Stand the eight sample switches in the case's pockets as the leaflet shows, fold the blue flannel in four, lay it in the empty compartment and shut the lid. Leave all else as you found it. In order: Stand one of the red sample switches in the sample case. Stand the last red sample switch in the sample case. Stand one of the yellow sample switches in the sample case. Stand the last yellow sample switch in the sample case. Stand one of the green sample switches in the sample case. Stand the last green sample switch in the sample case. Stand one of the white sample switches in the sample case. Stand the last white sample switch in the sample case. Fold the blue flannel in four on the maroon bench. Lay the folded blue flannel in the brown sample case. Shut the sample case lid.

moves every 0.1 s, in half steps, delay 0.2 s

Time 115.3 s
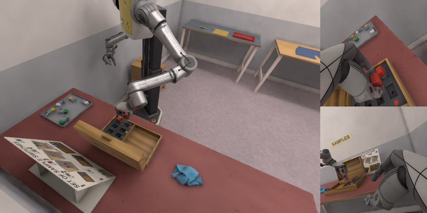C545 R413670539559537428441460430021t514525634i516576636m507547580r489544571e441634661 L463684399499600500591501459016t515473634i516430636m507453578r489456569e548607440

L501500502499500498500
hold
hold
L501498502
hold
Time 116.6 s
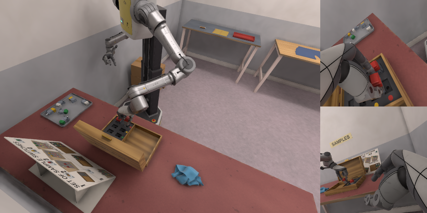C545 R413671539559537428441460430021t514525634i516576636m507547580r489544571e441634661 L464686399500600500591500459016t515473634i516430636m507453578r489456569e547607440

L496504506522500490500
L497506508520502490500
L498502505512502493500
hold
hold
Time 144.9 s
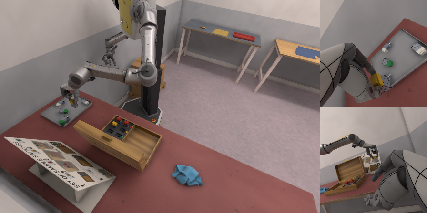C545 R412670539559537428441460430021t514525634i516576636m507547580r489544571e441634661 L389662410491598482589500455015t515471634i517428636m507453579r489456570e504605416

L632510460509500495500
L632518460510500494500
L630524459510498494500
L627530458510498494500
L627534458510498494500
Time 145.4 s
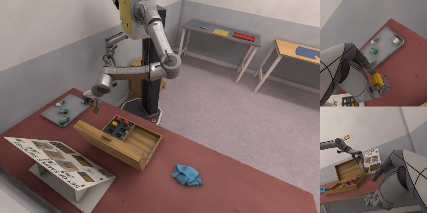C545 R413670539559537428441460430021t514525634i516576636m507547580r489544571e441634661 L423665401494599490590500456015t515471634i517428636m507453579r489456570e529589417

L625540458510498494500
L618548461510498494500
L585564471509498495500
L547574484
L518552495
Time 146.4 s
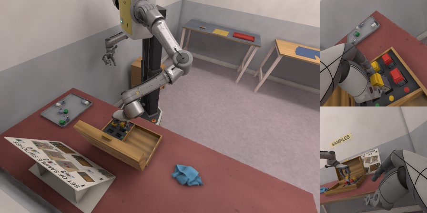C545 R412670539559537428441460430021t514525634i516576636m507547580r489544571e441634661 L459685389500600500591500458015t515472634i517428636m507453578r489456570e538592424

hold
hold
hold
L501496502
L501494502
hold
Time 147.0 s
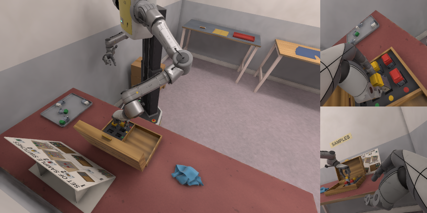C545 R412670539559537428441460430021t514525634i516576636m507547580r489544571e441634661 L459685390500600500591500458015t515472634i517428636m507453578r489456570e538591424

hold
hold
L493506498
L487514494501498502500
L487518494
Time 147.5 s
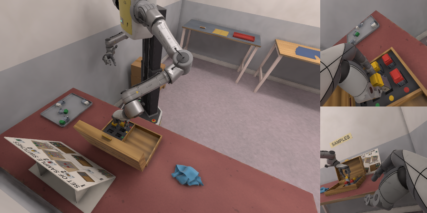C545 R413670539559537428441460430021t514525634i516576636m507547580r489544571e441634661 L459685389500600500591500458015t515472634i517428636m507453578r489456570e538592423

L495518498
L498516501
L501516504
L504512509
L505508513
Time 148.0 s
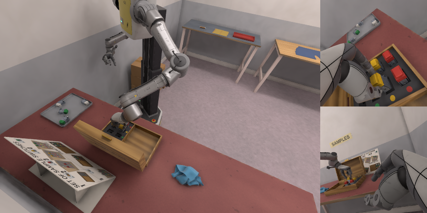C545 R412670539559537428441460430021t514525634i516576636m507547580r489544571e441634661 L456690388500600501591501458015t515472634i517428636m507453578r489456570e535597424

L504504511t501498500
hold
Lt501498500
Lt501498500
Lt501498500
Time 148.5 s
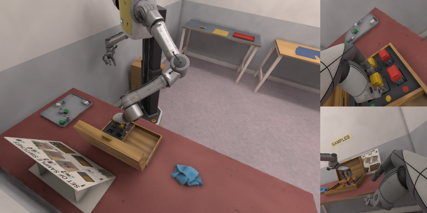C545 R413670539559537428441460430021t514525634i516576636m507547580r489544571e441634661 L457692390500600500591501458015t515472634i517429636m507453578r489456570e535598425

L501504502t501498500
L503510501
L501508504t500499500i500501500
L501502502t500501500i500499500
hold
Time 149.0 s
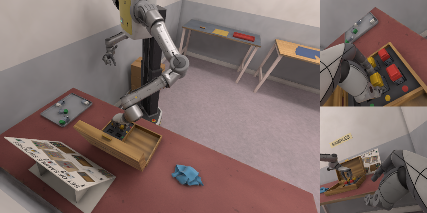C545 R412670539559537428441460430021t514525634i516576636m507547580r489544571e441634661 L457694389500600500591501458015t515472634i517429636m507453578r489456570e535599425

Lt500501500i500498500
Lt500501500i500498500
Lt500503500i500496500
hold
hold
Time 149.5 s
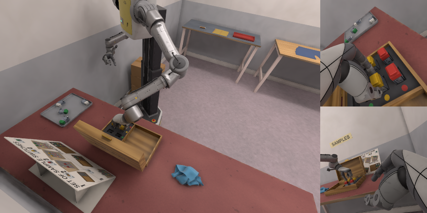C545 R412670539559537428441460430021t514525634i516576636m507547580r489544571e441634661 L457694389500600500591501458018t515474634i517427636m507453578r489456570e535599425

Lt500500499m500500501r500500501
Lt500499500
Lm500500501r500500501
L501496504r500500501
hold
L501488502m500500501
L503446501
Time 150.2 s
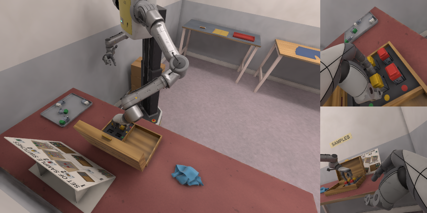C545 R412670539559537428441460430021t514525634i516576636m507547580r489544571e441634661 L457694390500600500591501458021t514475634i517424636m507453579r489457571e535599425

L510400503
L527378504e544394487
L547380505
L559384503
L565386503
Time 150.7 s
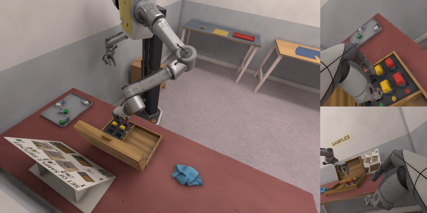C545 R413670539559537428441460430021t514525634i516576636m507547580r489544571e441634661 L463671390500600499591500459021t514475634i517424636m507453580r489456571e544579423

L565388503
L560396505
L538432505
hold
hold
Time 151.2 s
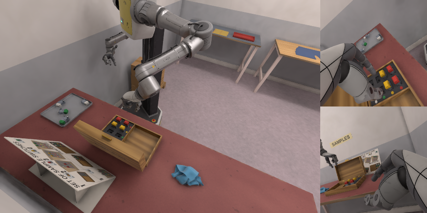C545 R413670539559537428441459430021t514525634i516576636m507547580r489544571e441634661 L477646390499600499591501458021t514475634i517424636m507453580r489456571e555557430

hold
hold
L501496504
B500502503
B501510511
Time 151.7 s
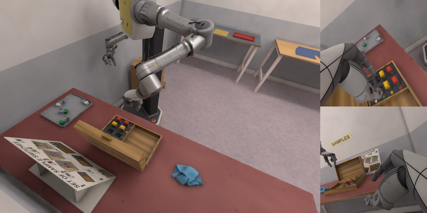C545 R413670539559537428441460430021t514525634i516576636m507547580r489544571e441634661 L477646390499600500591501458021t514475634i517424636m507453580r489456571e555557430

B503521523
B504532535
B505541546
B505550556
B506556563
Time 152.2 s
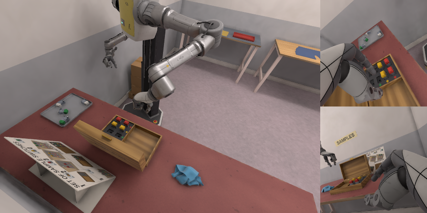C545 R420671523566537434448460425021t514525634i516576636m507547580r489544571e436634647 L498645381500600500594500467021t514475634i517424636m507453580r489456571e572557427

B506560567
B505562570
B505562570
B505559567
B505554562
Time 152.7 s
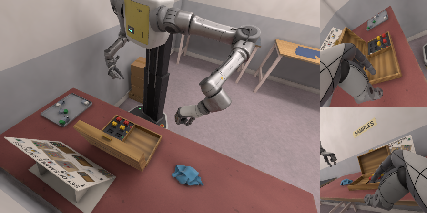C545 R446670484580537452467460415021t514525634i516576636m507547580r489544571e432634609 L556646365499600500600501491021t514475634i517424636m507453580r489456571e617557429

B505548554
B505540545
B504530533
B502518521
hold
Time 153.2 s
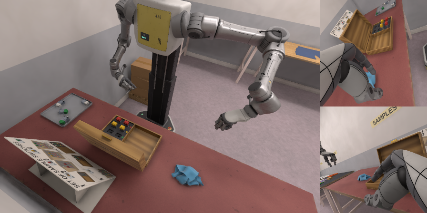C545 R471670460587537467483460410021t514525634i516576636m507547580r489544571e434634580 L601646363499600500600501509021t514475634i517424636m507453580r489456571e649557437

hold
hold
hold
hold
hold
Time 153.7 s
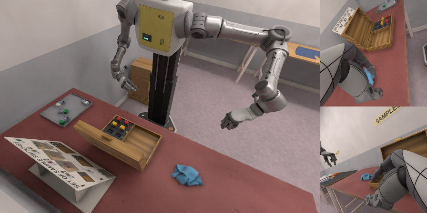C545 R472671459587537468484459410021t514525634i516576636m507547580r489544571e435634578 L604645364500600500599500510021t514475634i517424636m507453580r489456571e651557438

hold
hold
hold
hold
hold
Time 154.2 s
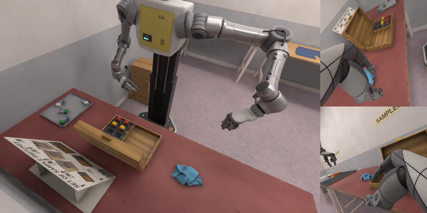C545 R473670459587537468485459410021t514525634i516576636m507547580r489544571e435634578 L604646364499600500599501510021t514475634i517424636m507453580r489456571e651557437

R499494496498498502500
R495480483490492511500
R486456463480482523500
R481432444470472535500e426522435
R478420436464466543500e414522419
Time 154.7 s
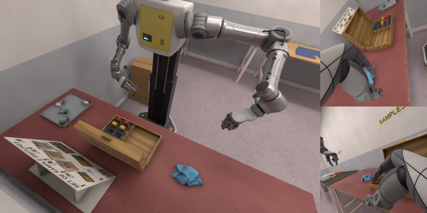C545 R472666455586542471494452412021t514525634i516576636m507547580r489544571e430636574 L605646364499600500599501510021t514475634i517424636m507453580r489456571e651557437

R480420440464468545500
R483432455469476537500
R492454476480486523500
R497480493
R499494504498500502500
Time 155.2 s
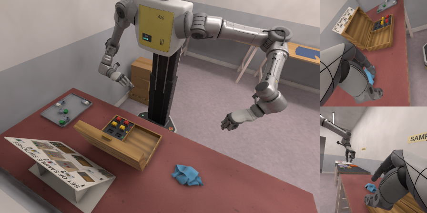C545 R467650441575562476532435431021t514525634i516576636m507547580r489544571e412639556 L604646363499600500599500510021t514475634i517424636m507453580r489456571e651557437

hold
R500500502500500500500
hold
R496500499500498502500
R489500494499494508500
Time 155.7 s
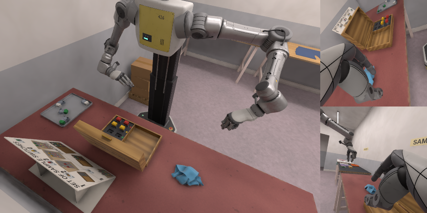C545 R467649441575562476533435432021t514525634i516576636m507547580r489544571e411639555 L604646364499600500599501510021t514475634i517424636m507453580r489456571e651557437

R476498484497488516500e472502459
R462496471496482526500e460502436
R450492461494476534500e445496418
R435488451497474540500e433488402
R420478444498474546500e428478388
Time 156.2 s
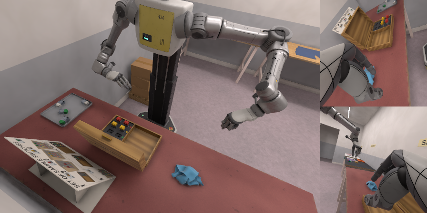C545 R460649436565574483552440439021t514525634i516576636m507547580r489544571e403639543 L604646364499600500599501510021t514475634i517424636m507453580r489456571e651557437

R407464438498476550500e425466380
R401448437497478552500e427454378
R397434436499482555500e433442379
R400424441499486553500e442436387
R407418448500490547500e452436401
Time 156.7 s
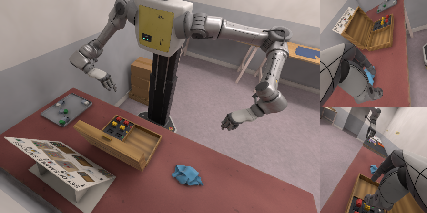C545 R435640419530595491584469454021t514525634i516576636m507547580r489544571e385629513 L604646364499600500599500510021t514475634i517424636m507453580r489456571e651557438

R420420458499494540500e461440416
R436430471499498532500e471448434
R454446482500500522500e479460454
R475468492500500514500e489474472
R490486498e496488485
